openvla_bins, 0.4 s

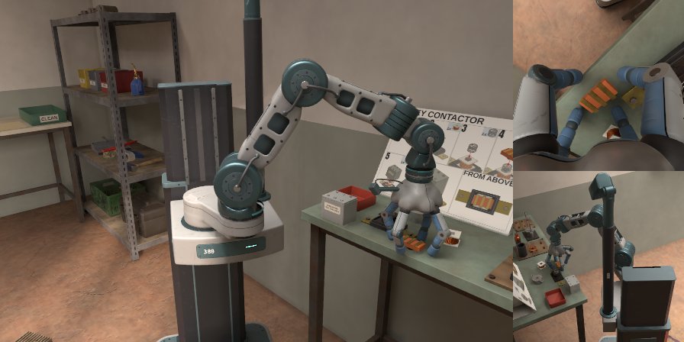R 373 169 968, 3 95 32, 77 -22 60, 70, tips 0 -45 157, 51 0 158, 0 45 158, -50 0 157. Base. Camera 496, -2 -95 -32

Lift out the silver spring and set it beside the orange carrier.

127 118 125 128 128 128 114 128 128 128 126 128 128 128 127 128 131 128 128 128 128 128
